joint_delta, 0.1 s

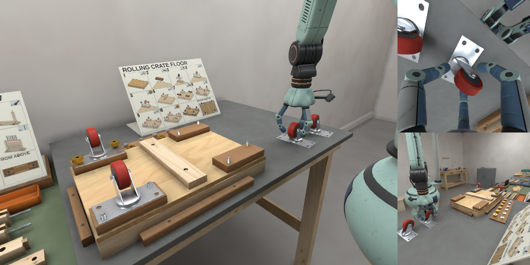R joints 25 26 128 9 19 -129, 321 -161 48, -1 -1 -100, -10 99 -1, 60, tips 0 -37 146, 33 19 146, -33 19 146. Torso joints 277. Base. Camera -70 522 352, 76 -53 -39, -59 -81 -5

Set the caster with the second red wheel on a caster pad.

R499521500510478491499t500500500i500500500m500500500 B500500500
